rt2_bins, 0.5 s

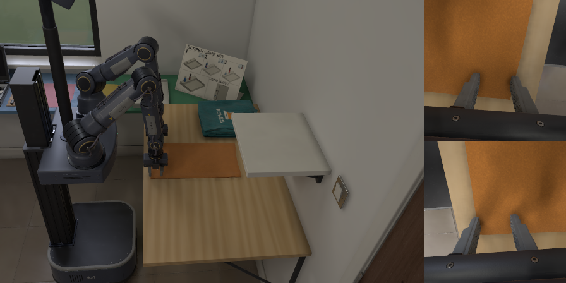R 358 -99 816, 0 5 -100, 100 -1 0, 43. L 367 109 816, -1 -6 -100, -100 1 1, 43. Base. Camera 337 -1443 2172, 16 75 -64, 99 -13 9

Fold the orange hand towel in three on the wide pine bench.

0 128 127 128 128 128 128 170 128 128 128 128 128 128 169 128 128 128
